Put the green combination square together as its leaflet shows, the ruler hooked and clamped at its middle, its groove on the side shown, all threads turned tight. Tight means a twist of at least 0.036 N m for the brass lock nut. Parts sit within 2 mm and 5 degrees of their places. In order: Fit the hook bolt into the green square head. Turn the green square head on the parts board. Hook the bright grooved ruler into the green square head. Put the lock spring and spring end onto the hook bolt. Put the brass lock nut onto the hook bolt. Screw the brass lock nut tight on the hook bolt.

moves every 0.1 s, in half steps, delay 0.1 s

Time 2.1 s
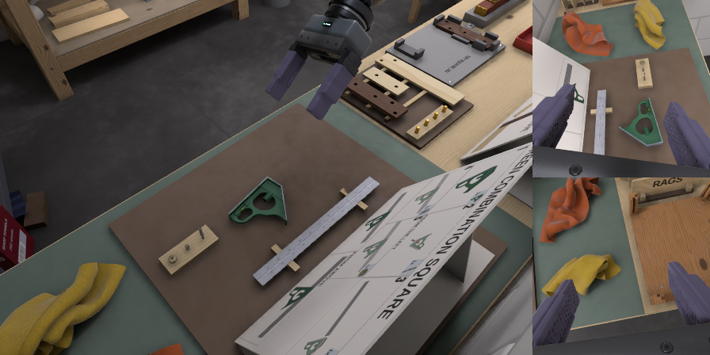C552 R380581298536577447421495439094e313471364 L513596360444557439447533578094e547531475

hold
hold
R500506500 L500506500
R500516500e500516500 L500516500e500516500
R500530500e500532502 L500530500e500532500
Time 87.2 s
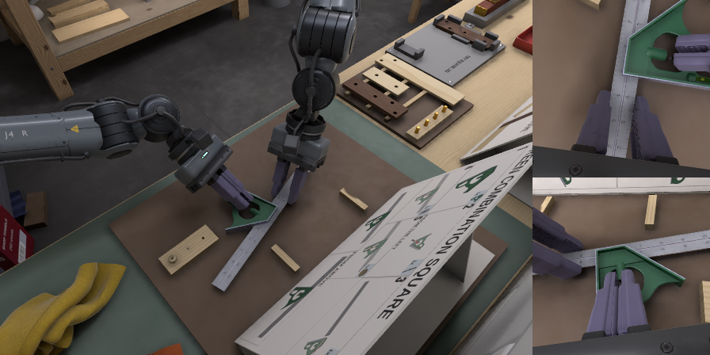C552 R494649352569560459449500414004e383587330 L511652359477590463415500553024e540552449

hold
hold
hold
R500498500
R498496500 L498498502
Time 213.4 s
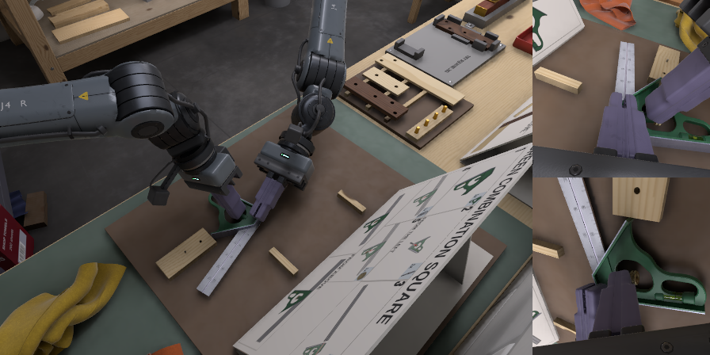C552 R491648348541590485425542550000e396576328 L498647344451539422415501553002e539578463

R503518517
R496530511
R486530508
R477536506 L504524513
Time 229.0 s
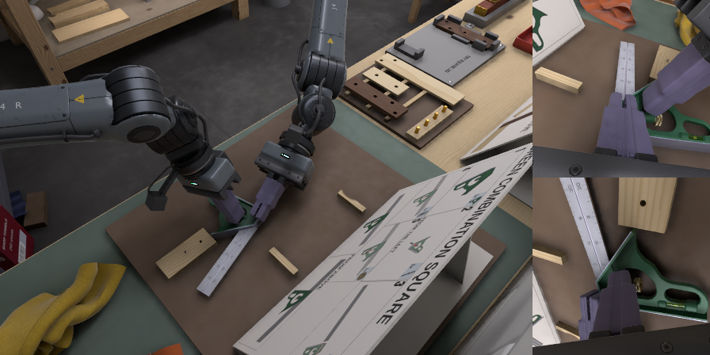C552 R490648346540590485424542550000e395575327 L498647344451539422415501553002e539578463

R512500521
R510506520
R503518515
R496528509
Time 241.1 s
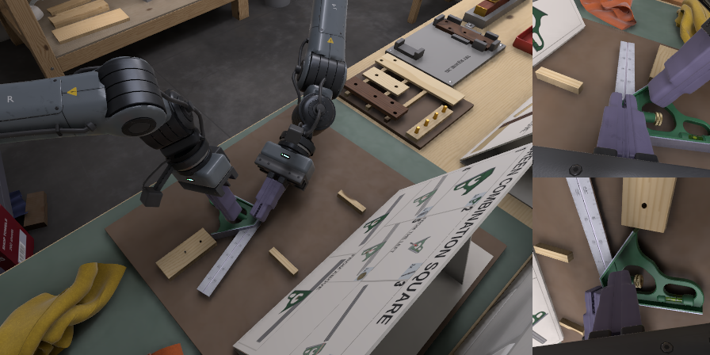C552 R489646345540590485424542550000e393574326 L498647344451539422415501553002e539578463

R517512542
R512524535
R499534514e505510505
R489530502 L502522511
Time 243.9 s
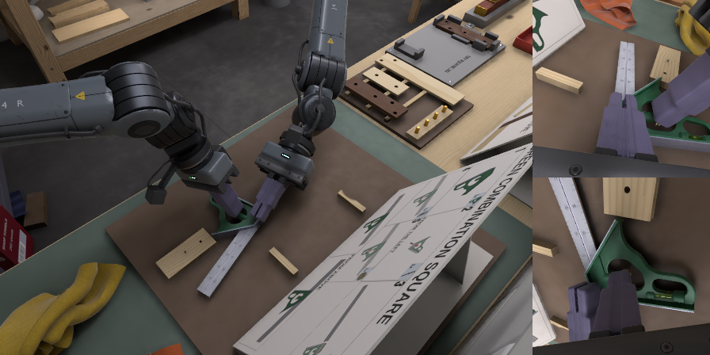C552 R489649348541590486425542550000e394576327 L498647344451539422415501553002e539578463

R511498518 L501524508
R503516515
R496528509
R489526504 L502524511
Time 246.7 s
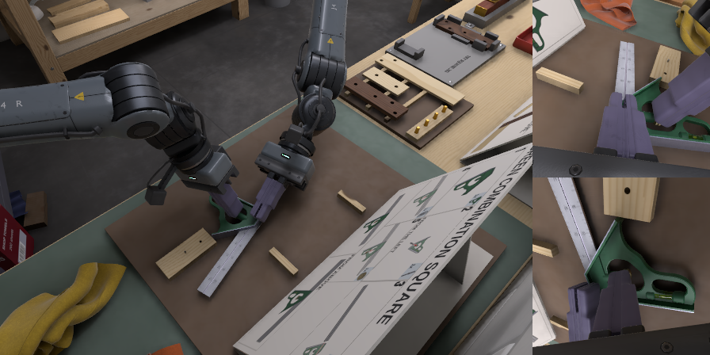C552 R490649348541590485425542550000e394575327 L498647344451539422415501553002e539578463

R509500520
R503516517
R496528509
R491526502 L502524511
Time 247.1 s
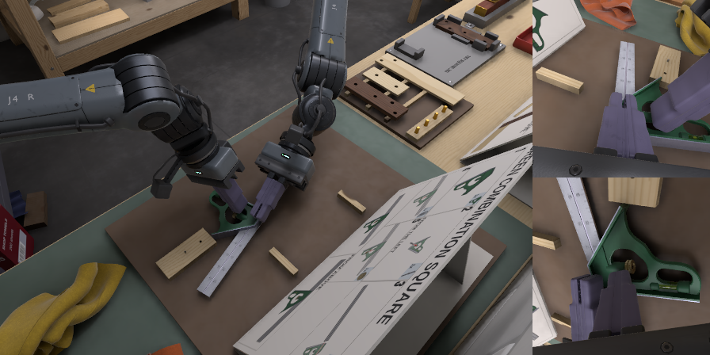C552 R491649351540590485424542550000e397576328 L498647344451539422415501553002e539578462

R484530499
R481532494 L504524513
R476534487
R476534487 L505524515
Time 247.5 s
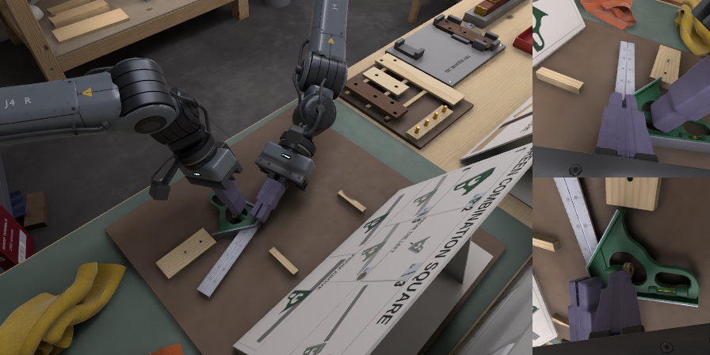C552 R491649350542589485425544550000e394576328 L499647344451539422415501553002e539578463

R475534483
R477528483e496496497
R481520482e504494499 L503524515
R485512483 L504524513
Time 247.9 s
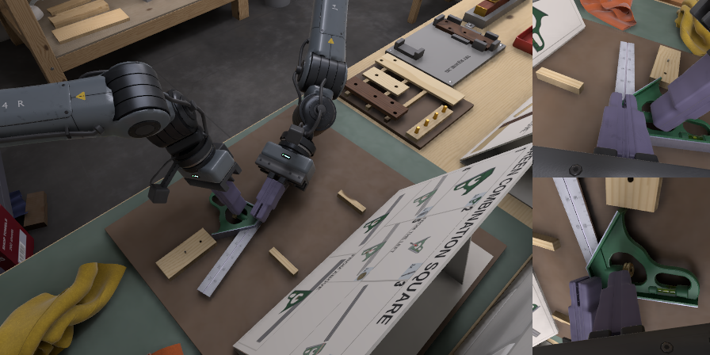C552 R490649350543589486425544550000e393575327 L499647344451539422415501553002e539578463

R492500486 L502524511
R497488483
R497480483 L501524508
R496486489
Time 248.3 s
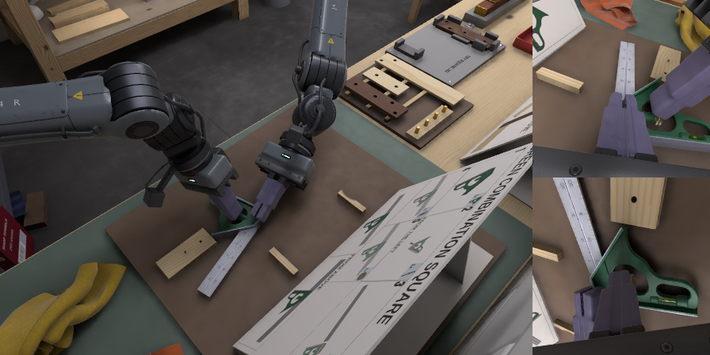C552 R489648347541590485424542550000e393574326 L499647344451539422415501553002e539578463

hold
hold
hold
R497498504 L501514508507500497516
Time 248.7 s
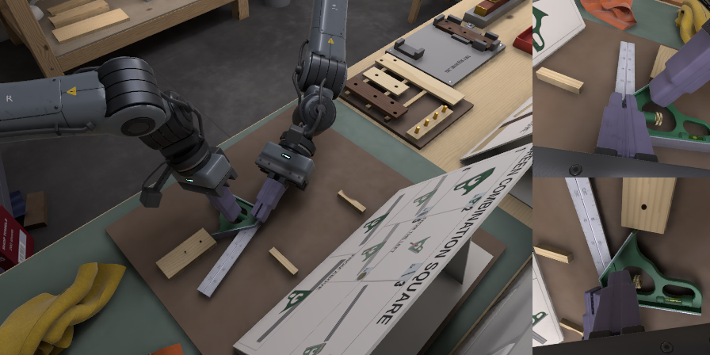C552 R489646345540590485424542550000e393573326 L499647344451539422415501553002e539578463

R493490503 L500508510
R489480502 L501506508
R485474503500500500540 L501504506
R481468505500500500540 L499502504
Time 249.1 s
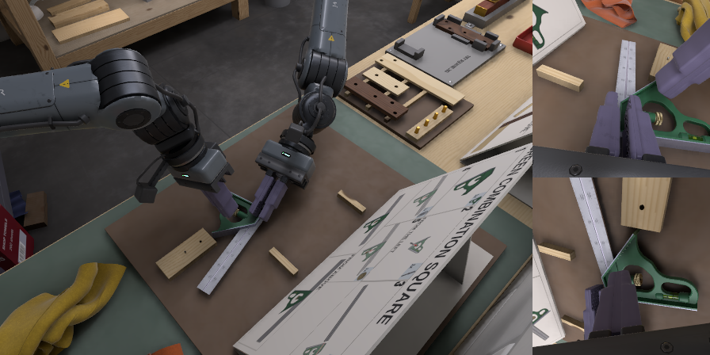C552 R486642345540590485424542550000e391571325 L499647345452541423415500553018e539577463

R477466506500500500540 L500496502502500498540
R472464507500500502540 L503484505507500495540
R470466509500500502540 L506474509512500492528
R474468509500500500540e484468489 L512468514519500487500
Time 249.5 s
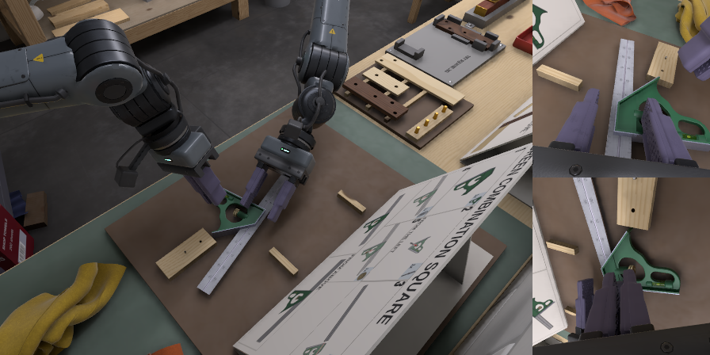C552 R481635347540590485424542550015e389569324 L499645346453545424415500553054e540575463

R476472510500500500538e488456488 L514466523528498483500
R481478505e492464490 L519464528532498480500
R487488504e497476495 L521466530534500480500
R493496503 L519466528532500480500
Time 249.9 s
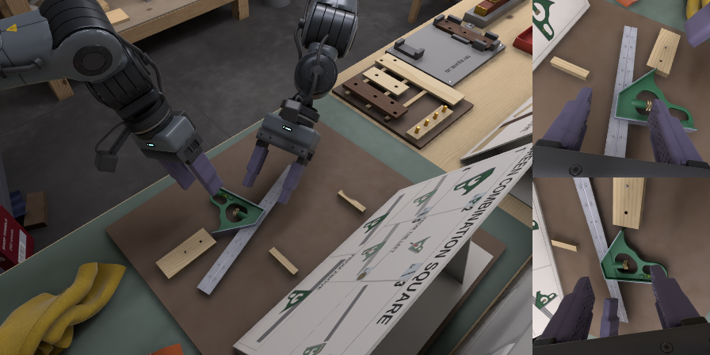C552 R476629348540590484424542550060e386560321 L503636352462568438415500552060e545557463

L518468526528500481500
R500500500 L512478521523500486500
L508486514516498493500
hold
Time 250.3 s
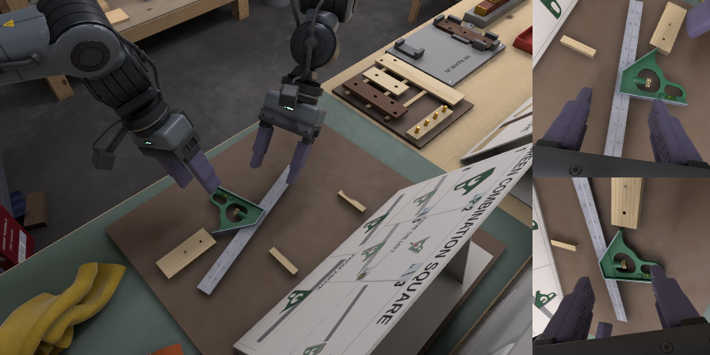C552 R476629349540590485424542550060e386560321 L506631356469580449415500552060e545548460

L502500502502500498500
L500500500
hold
hold
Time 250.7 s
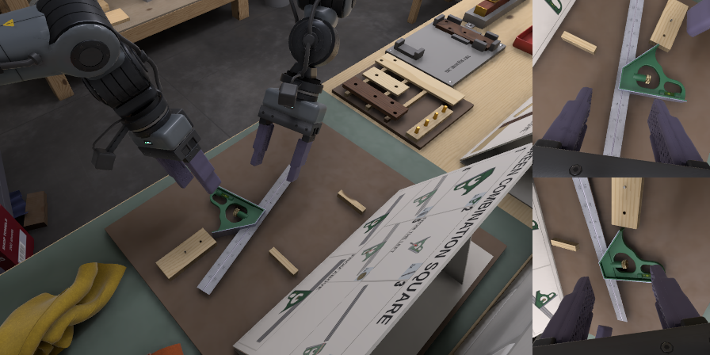C552 R476629348540590485424542550060e386560321 L506631357470582451414500552060e544546459

hold
R500500498
hold
hold
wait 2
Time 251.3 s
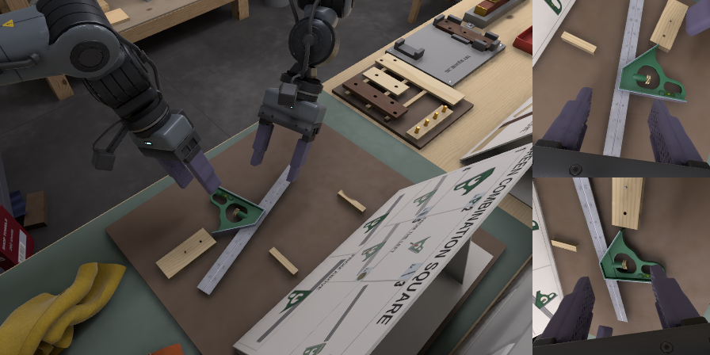C552 R476629348540590485424542550060e386560321 L506631357470582451414500552060e544546459

hold
hold
hold
hold
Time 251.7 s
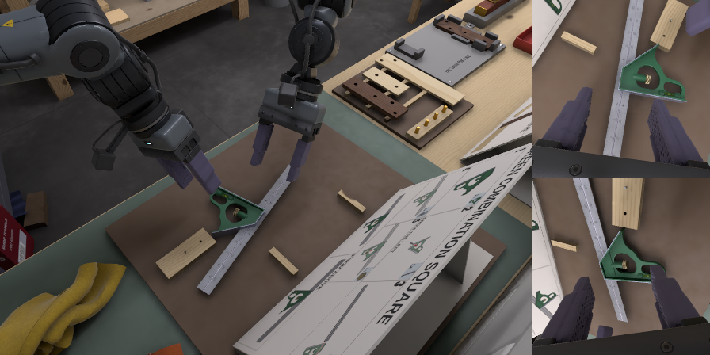C552 R476629348540590485424542550060e386560321 L506631357470582451414500552060e544546459

hold
hold
hold
hold
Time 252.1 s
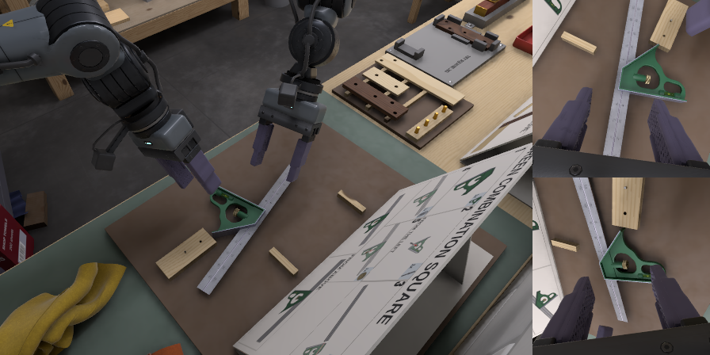C552 R476629348540590485424542550060e386560321 L506631357470582451414500552060e544546459

done
